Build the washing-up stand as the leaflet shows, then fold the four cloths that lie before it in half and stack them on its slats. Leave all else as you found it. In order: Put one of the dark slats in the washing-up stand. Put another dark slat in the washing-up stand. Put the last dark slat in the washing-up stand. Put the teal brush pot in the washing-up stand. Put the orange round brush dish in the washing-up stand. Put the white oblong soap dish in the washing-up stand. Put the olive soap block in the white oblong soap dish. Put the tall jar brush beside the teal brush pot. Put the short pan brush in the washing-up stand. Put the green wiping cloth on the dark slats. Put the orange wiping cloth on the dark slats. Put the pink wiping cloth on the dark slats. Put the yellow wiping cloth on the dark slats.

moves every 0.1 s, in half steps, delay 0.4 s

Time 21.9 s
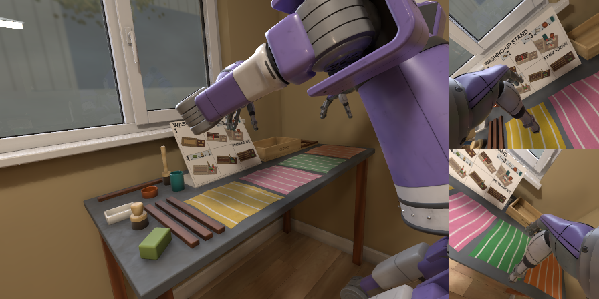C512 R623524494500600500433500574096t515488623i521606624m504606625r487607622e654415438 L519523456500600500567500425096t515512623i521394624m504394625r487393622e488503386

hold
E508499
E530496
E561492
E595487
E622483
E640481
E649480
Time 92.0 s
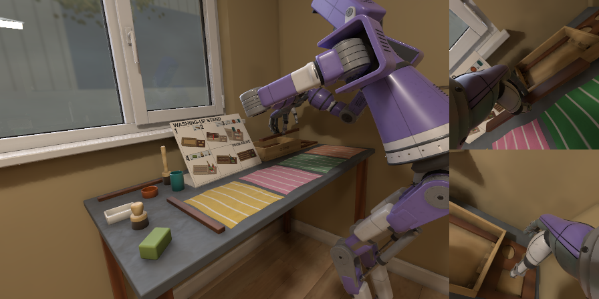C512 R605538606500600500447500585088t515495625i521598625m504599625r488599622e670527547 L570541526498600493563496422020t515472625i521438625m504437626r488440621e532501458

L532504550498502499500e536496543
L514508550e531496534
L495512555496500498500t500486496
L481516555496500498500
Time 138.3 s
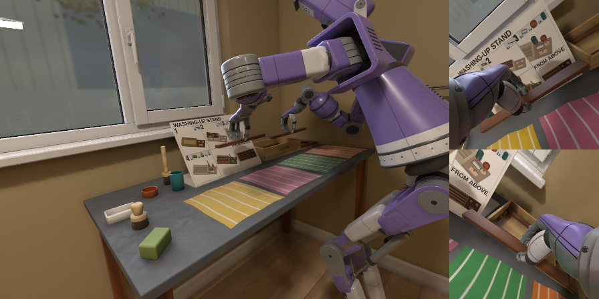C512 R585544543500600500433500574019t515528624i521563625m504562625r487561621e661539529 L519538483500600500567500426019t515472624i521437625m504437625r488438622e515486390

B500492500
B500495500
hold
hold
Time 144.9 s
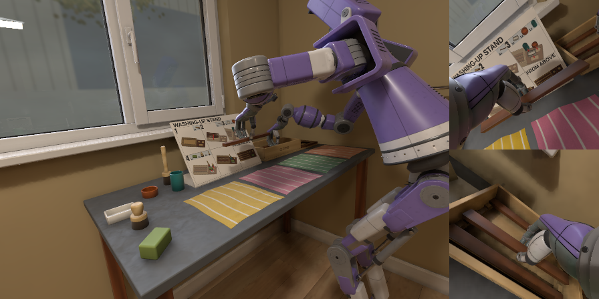C512 R570568571503600493434507574019t515528624i521563625m504562625r487561621e654538536 L525538489500600500567500426019t515472624i521437625m504437625r488438622e522486396

hold
R500502500
Lt501482495i499509497m500505498r500502499
R500504500
R500504500
R500506500
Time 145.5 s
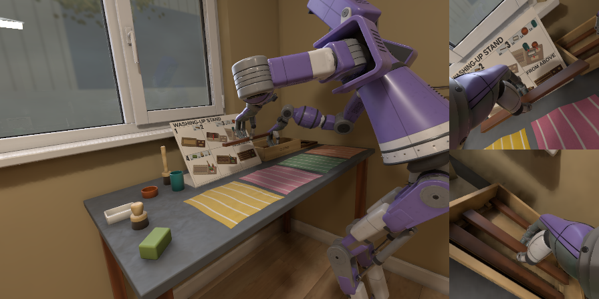C512 R570569571503600493434507574019t515528624i521563625m504562625r487561621e654538535 L525538489500600500567500426019t515472624i521437625m504437625r488438622e522486396

R500508500
R500508500
hold
R501502498
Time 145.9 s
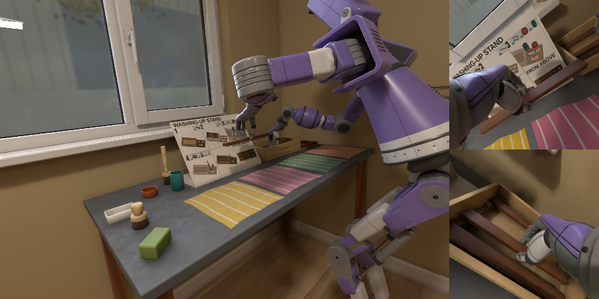C512 R570570571503600493434507574019t515528624i521563625m504562625r487561621e654538535 L525538489500600500567500426019t516471624i521437625m504437625r488438621e522486396

R501502498501500503500
R500502500
hold
hold
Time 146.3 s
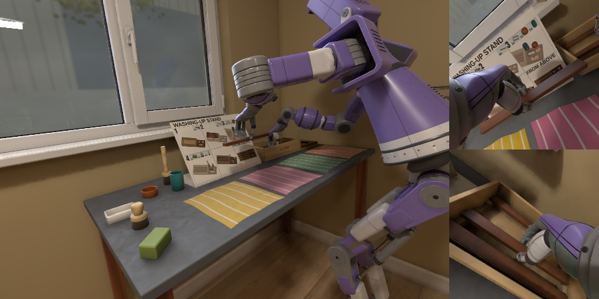C512 R570571571503600493434507575019t515528624i521563625m504562625r487561621e654538535 L525538489500600500567500426019t516471624i521437625m504437625r488438621e522486396

Rt499508498i500497499m500497499r501498500
Rt500501500i500500501m500499500r500499500
R499500502t500499500i500501500m500501500r500501500
Rt500499500i500502500m500502500r500502500
Rt500499500i500502500m500503500r500503500
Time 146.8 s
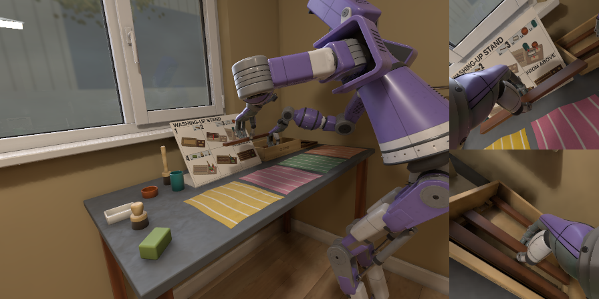C512 R570571571502600494434506575019t515528624i521563625m504562625r487561621e655539535 L525538489500600500567500426019t516471624i521437625m504437625r488438621e522486396

Rt500498500i500503500m500503500r500503500
Rr500503500
Rm500503500r500504500 Lt499483495r500501500
Rt500500499i500501500r500504500
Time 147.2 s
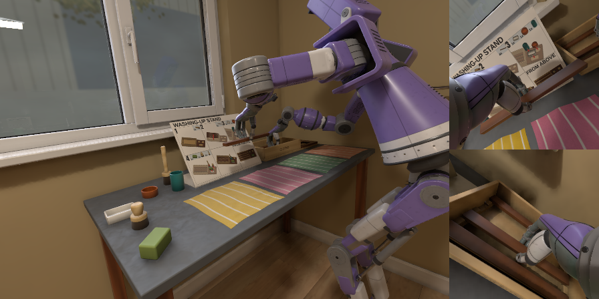C512 R569571571502600493434506575023t515526625i521564625m504563625r487562622e655539535 L525538489500600500567500426019t516471624i521437625m504437625r488438621e522486396

Rt500501500i500501500
hold
hold
R499498502
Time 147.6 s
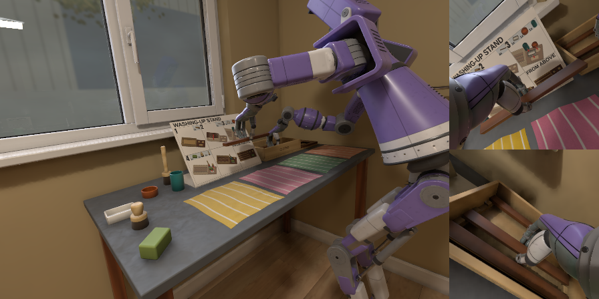C512 R569571571502600493434506575027t515524625i521567625m504567625r487566622e655539535 L525538489500600500567500426019t515471624i521437625m504437625r488438621e522486396

hold
R497498501
hold
hold
hold
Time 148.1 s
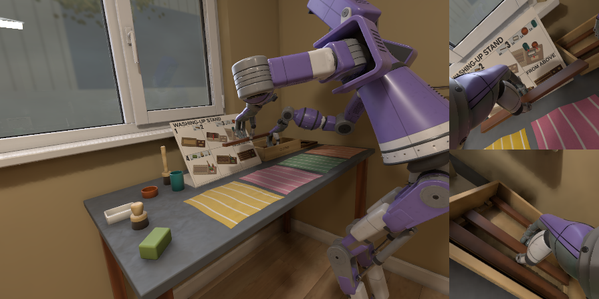C512 R569571571502600493434506575028t515525625i521568625m504568625r487569622e655539535 L525538489500600500567500426019t515471624i521437625m504437625r487437622e522486396

R500494500500502500500t499501499
R500488500
R500476500501502498500
R502464501503504499500e496490514
R502452501503504499500
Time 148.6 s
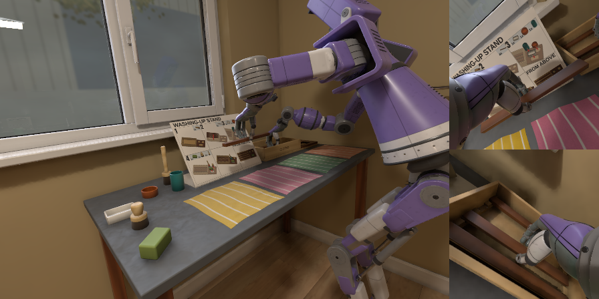C512 R569571571502600493434506575028t515525625i521568625m504568625r487569622e654539535 L525538489500600500567500426019t515471624i521437625m504437625r487437622e522486396

R502442501503504499500t500500501
R504440502503506499500
R509444509504506500500
R523460522502504501500
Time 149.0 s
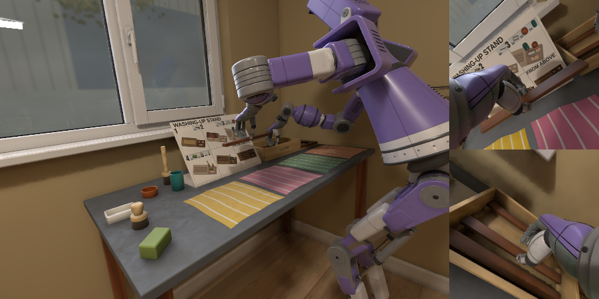C512 R569565571502600495436505576027t514526624i521568625m504568625r487569622e654537536 L525538489500600500567500426019t515471624i521437625m504437625r487437622e522486396

R534474536500504500500
R542482542500504500500
R542484542502504501500
R545486546502504501500
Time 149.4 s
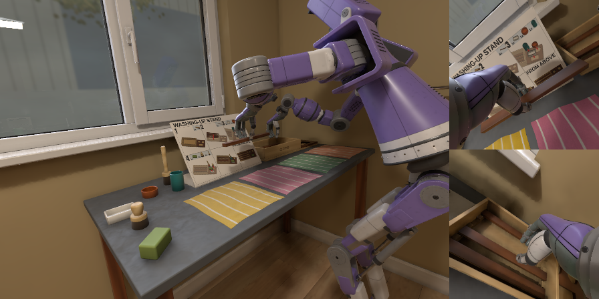C512 R571553573502600497439503579027t514525625i521568625m504568625r487569622e652535539 L524538489500600500567500426019t515471624i521437625m504437625r487437622e522486396

R545486546502504501500
R545486546502506501500
R544486543
R546484544500504500500
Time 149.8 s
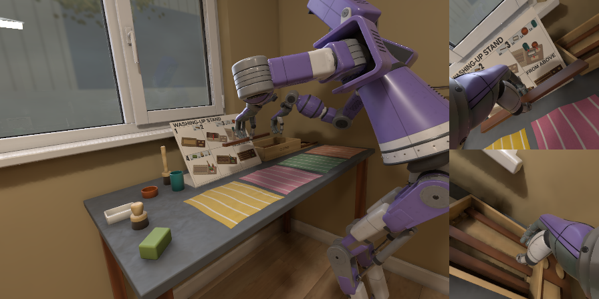C512 R578549581502600498441503581027t514526625i521568625m504568625r487569622e657533543 L525538489500600500567500426019t515471624i521437625m504437625r487437622e522486396

R544486543500504500500
R545486546502504501500
R542486542502504501500
R536486537502504501500
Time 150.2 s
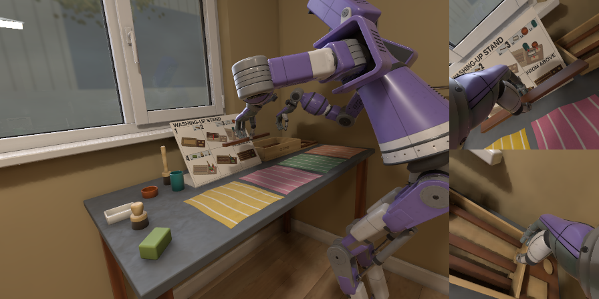C512 R589545591501600499443502582027t514526625i521568625m504568625r487569622e664530546 L525538489500600500567500426019t515471624i521437625m504437625r487437622e522486396

R528490529
R520494518500502500500
R512496512
hold
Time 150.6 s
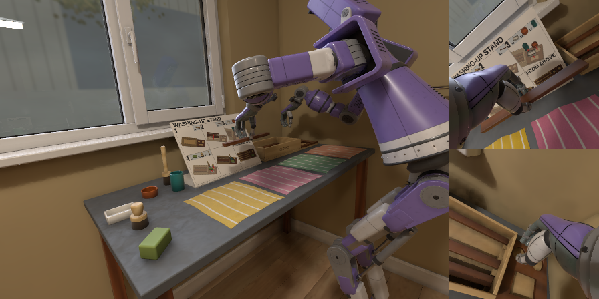C512 R599542601500600499446501584027t514526625i521568625m504568625r487569622e670528548 L525538489500600500567500426019t515471624i521437625m504437625r487437622e522486396

R502498501
hold
hold
L505500504
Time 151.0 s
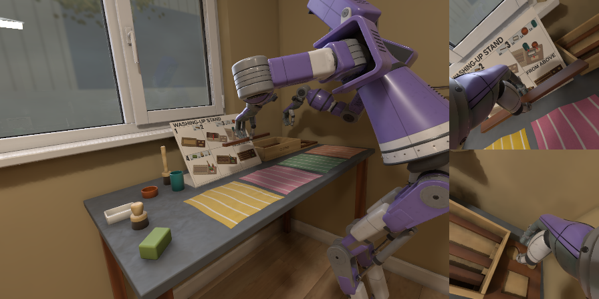C512 R603541605500600499447501585027t514526625i521568625m504568625r487569622e672526549 L525538489500600500567500426019t515471624i521437625m504437625r487437622e522486396

L509500509
L516500518
L525502527500502500500
L535504539
L543504545500504500500
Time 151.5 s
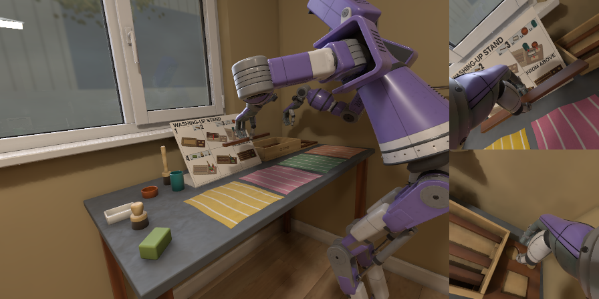C512 R603541604500600500447500585027t514526625i521568625m504568625r487569622e673526549 L525538489500600500567500426019t515471624i521437625m504437625r487437622e522486397

L546504548
L545504550500502500500
L547504551500502500500e495516575
L546504548500504500500e499512572
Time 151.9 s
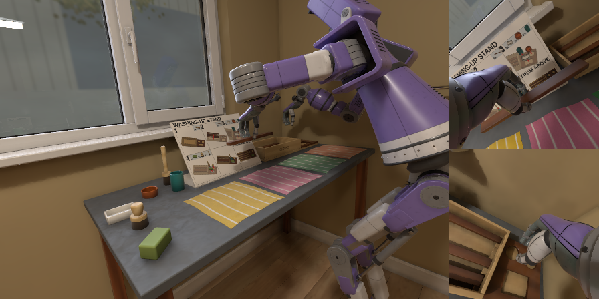C512 R603541604500600500447500585027t514526625i521568625m504568625r487569622e673526549 L530539495500600500566500425019t515471624i521437625m504437625r487437622e520489404

L546502548e503514572
L546504548500504500500e508516572
R499500502 L545502550e510514571
L545504550500502500500e513514570
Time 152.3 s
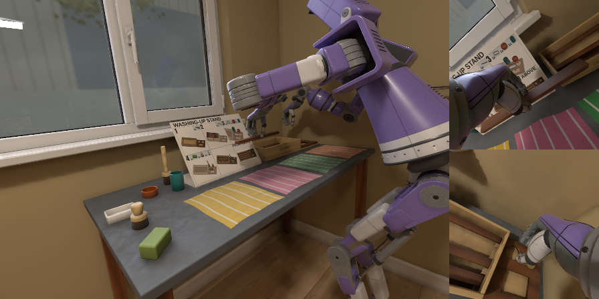C512 R603541604500600500447500585027t514526625i521568625m504568625r487569622e673526549 L540540505501600500565499424019t515471624i521437625m504437625r487437622e519494420

R500500500 L546504548502502501500r501503499
L546502548502504501500
L546502548
L546504548500504500500
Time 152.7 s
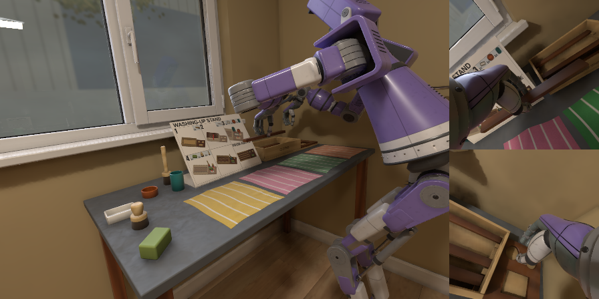C512 R603541605500600500447501585027t514526625i521568625m504568625r487569622e673526549 L550541516500600500563499422019t515471624i521437625m504437625r487437622e520497435

L546504548e526504561
L546504548500502500500e529500560
L545502550500502500500
L543502549502504501500
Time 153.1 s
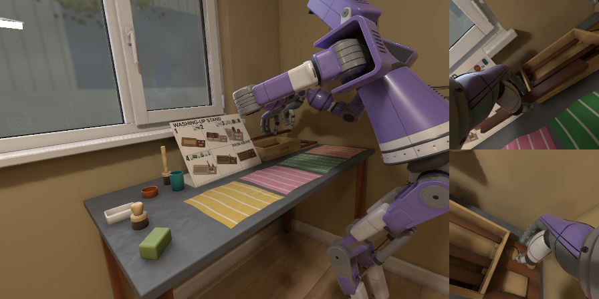C512 R603541605500600500447500585027t514526625i521568625m504568625r487569622e673526549 L560541526500600500561500421019t515471624i521437625m504437625r488437622e525500450

L539504548
L530506548
L514508553500502500500
L499510557502502501500e521492530
